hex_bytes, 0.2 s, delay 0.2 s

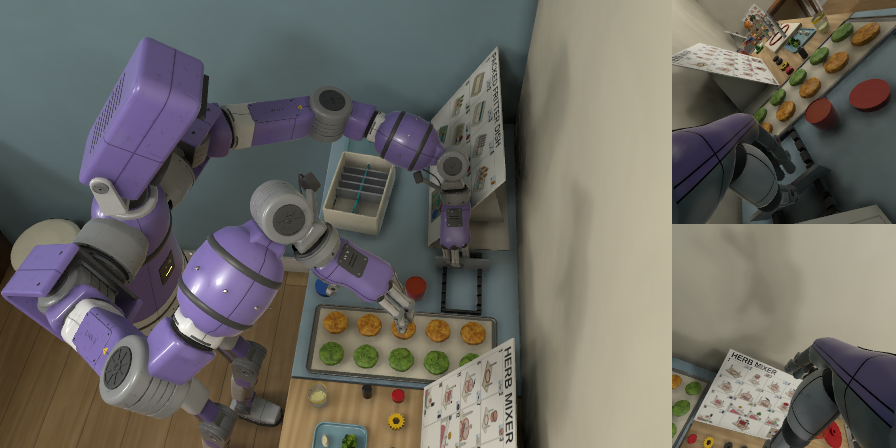R -19 886 502, 0 100 0, 94 0 -35, 96, tips 15 -12 123, 21 106 124, 4 106 125, -13 107 122. L 171 1337 870, 17 98 -3, 14 1 99, 13, tips 15 -33 125, 24 -61 125, 7 -61 125, -10 -40 66. Base. Camera 1395, -6 81 59, 100 8 0

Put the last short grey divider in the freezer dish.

80080080080080080000080080080080080080080080080080080080080180280E800800800DDD800800800800800800800800800800800800800800800
